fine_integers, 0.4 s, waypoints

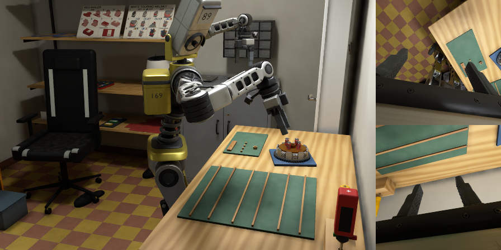R 360 -396 234, 39 -16 -91, 40 92 1, 63. L 378 330 351, 0 0 -100, 35 -94 0, 110. Base. Camera -70 -1602 640, 8 95 -30, 100 -9 -1
35957,-39557,23409,5607,26513,-1138,6318,37837,33050,35057,-30899,-5600,12,11000,0,0,0

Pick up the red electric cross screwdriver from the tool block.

35703,-41316,23419,5545,26267,-1186,6318,37888,31958,34440,-30992,-4787,-249,11000,-1,2,4
